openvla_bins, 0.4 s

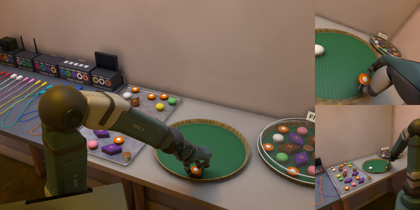R 127 212 1184, -4 72 69, 93 -23 30, 18, tips 15 24 124, 16 70 125, 6 43 69. Base. Camera 849, -3 -84 -54

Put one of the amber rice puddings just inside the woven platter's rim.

128 131 130 128 128 128 57 128 124 128 128 133 128 128 128 128 128 128 128
